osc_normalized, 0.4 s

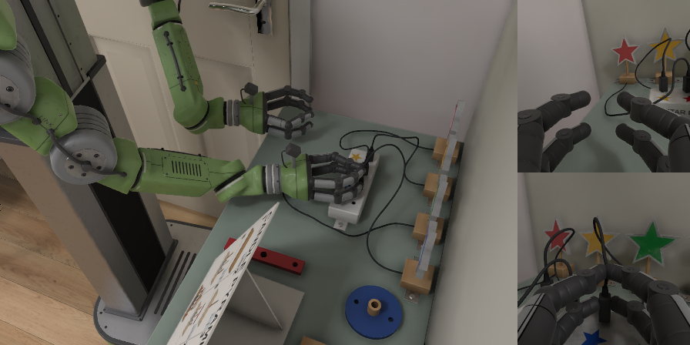R 514 25 75, 96 26 2, 26 -96 4, 0, tips 18 -2 147, 18 7 147, -18 12 146, -18 -11 145. L 380 182 78, 96 27 -6, 26 -95 -18, 25, tips 19 20 146, 18 -21 146, -18 -21 147, -18 21 147. Base. Camera 546 -598 782, -24 62 -75, 96 28 -7

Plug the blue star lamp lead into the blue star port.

[-0.002, 0.000, -0.026, 0.000, 0.000, 0.000, 1.00, 0.000, 0.000, 0.000, 0.000, 0.000, 0.000, 0.000, 0.000, 0.000, 0.000, 0.000, 0.000, -0.004, -0.003, 0.003, 0.000, 0.000, 0.000, 0.60, 0.000, 0.000, 0.000, 0.000, 0.000, 0.000, 0.000, 0.000, 0.000, 0.000, 0.000, 0.000, 0.000, 0.000, 0.000]
